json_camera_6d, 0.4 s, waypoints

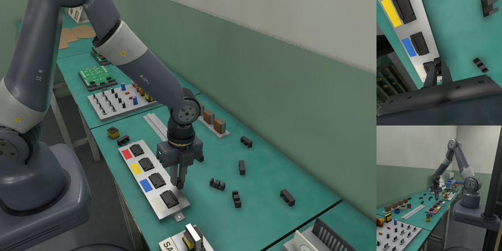R -28 145 773, -8 85 52, 87 -20 46, 14. Base. Camera 618, -5 -82 -58
{"arm": {"position": [-0.028, 0.145, 0.773], "rotation": [-0.493, -0.484, 0.723, 0.867, -0.202, 0.456], "gripper": 0.014}, "base": [0.000, 0.000, 0.000]}

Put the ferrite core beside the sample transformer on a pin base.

{"arm": {"position": [-0.046, 0.164, 0.752], "rotation": [-0.493, -0.484, 0.723, 0.867, -0.202, 0.456], "gripper": 0.000}, "base": [0.000, 0.000, 0.000]}
